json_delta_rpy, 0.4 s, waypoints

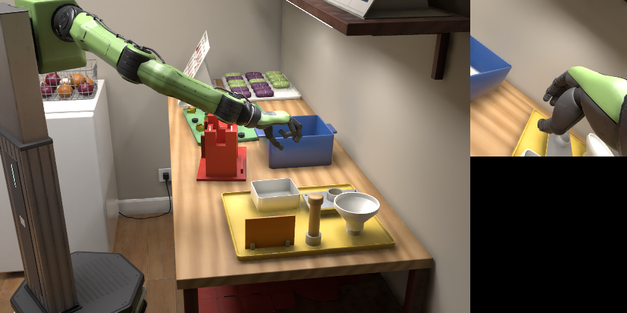R 407 -775 167, 41 -20 -89, 81 -37 45, 34, tips 15 22 124, 24 72 125, 6 72 126, -10 40 66. Base. Camera -639 -1793 763, 58 70 -40, 77 -64 -1

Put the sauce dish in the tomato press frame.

{"arm": {"position": {"x": -104.8, "y": 4.3, "z": -56.0}, "rotation": {"roll": 7.6, "pitch": -2.0, "yaw": 5.4}, "thumb": {"thumb_x": 0.0, "thumb_y": -0.6, "thumb_z": 0.0}, "index": {"index_x": 0.0, "index_y": 0.5, "index_z": -0.1}, "middle": {"middle_x": 0.0, "middle_y": -0.5, "middle_z": 0.3}, "ring": {"ring_x": 0.0, "ring_y": 0.1, "ring_z": -0.3}}}
